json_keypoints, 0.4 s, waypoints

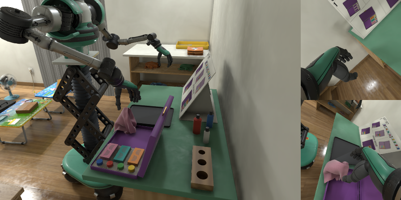R 332 -396 941, 0 0 -100, 51 86 0, 77, tips 15 1 124, 21 94 126, 4 93 125, -13 93 121, -28 95 107. L 506 256 925, -2 1 -100, -94 34 2, 51, tips 14 -13 124, 21 -79 126, 4 -79 125, -12 -80 121, -27 -82 109. Base. Camera 499 -1200 1358, -6 89 -45, 100 6 -2
{"right": {"points": [331.5, -395.8, 1060.7, 306.9, -437.4, 940.6, 356.2, -353.8, 940.7], "thumb": [15.2, 1.4, 124.5], "index": [20.9, 93.9, 125.6], "middle": [3.9, 92.9, 125.1], "ring": [-12.6, 93.0, 121.3], "little": [-28.0, 95.4, 106.9]}, "left": {"points": [508.0, 254.0, 1045.0, 472.9, 267.9, 925.7, 539.4, 243.6, 924.3], "thumb": [14.4, -13.5, 123.9], "index": [20.7, -79.5, 125.6], "middle": [4.0, -79.2, 125.4], "ring": [-12.5, -80.0, 121.4], "little": [-27.4, -81.6, 109.4]}, "base": [0.0, 0.0, 0.000]}

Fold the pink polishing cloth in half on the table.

{"right": {"points": [331.9, -393.5, 1011.9, 308.1, -434.6, 891.8, 355.8, -352.1, 892.0], "index": [20.8, 91.5, 125.3], "middle": [3.9, 91.8, 125.1], "ring": [-12.6, 92.4, 121.3], "little": [-28.0, 94.4, 106.9]}, "left": {"points": [507.3, 254.2, 1045.3, 472.3, 268.1, 926.0, 539.0, 243.8, 924.7], "thumb": [14.4, -13.3, 124.5], "index": [20.6, -79.4, 125.6], "middle": [3.8, -78.8, 125.9], "ring": [-12.5, -80.1, 121.4], "little": [-27.3, -81.8, 109.4]}}
